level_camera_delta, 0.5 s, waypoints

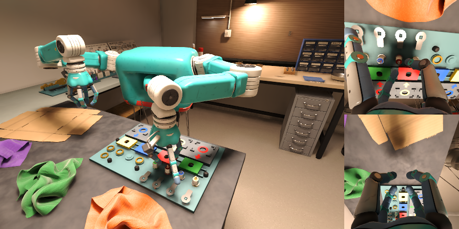R -350 269 640, -1 100 -1, 97 1 25, 32, tips 0 -23 123, 23 0 123, 0 23 123, -23 0 123. L -29 357 404, -3 100 3, -94 -2 -34, 24, tips 0 18 123, 97 0 108, 0 -19 123, -97 0 108. Base. Camera 1221, -1 46 89, 100 3 0

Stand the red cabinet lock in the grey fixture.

R500500500500500500501t500500500i500500500m500500500r500500500 L506511498497500497499t500500500i499500501m500500500r501500501 B500500500
